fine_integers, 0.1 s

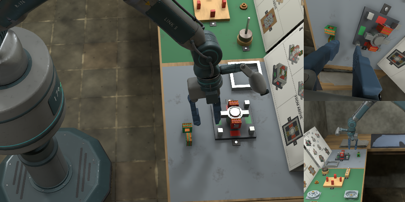R 660 -161 87, 15 -24 -96, 99 5 14, 41. Base. Camera 520 -825 1184, -3 55 -83, 100 0 -4
66021,-16074,8708,19897,20581,-947,4084,0,0,0

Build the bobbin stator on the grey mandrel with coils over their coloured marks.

61980,-15938,7454,19983,20657,-2642,4083,17,-1,-2
